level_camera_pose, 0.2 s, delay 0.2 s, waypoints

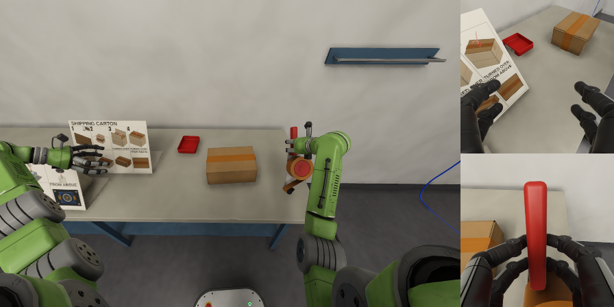R 294 469 537, -5 66 75, 100 -1 7, 15, tips 18 -15 145, 18 15 145, -18 15 146, -18 -16 146. L -541 468 449, 61 61 50, 63 0 -78, 100, tips 18 58 147, 18 -58 146, -18 -58 147, -18 58 147. Base. Head -3 44. Camera 713, 0 70 72, 100 0 0
R573617384495566575600499507015t500500500i500500500m500500500r500500500 L365617362561561550563500422100t500500500i500500500m500500500r500500500 B500500500 E500500

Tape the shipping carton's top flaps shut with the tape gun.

R579624380496576564600499507000t500533480i501458472m500457470r500545467 L365617362560562550564500423100 E499501
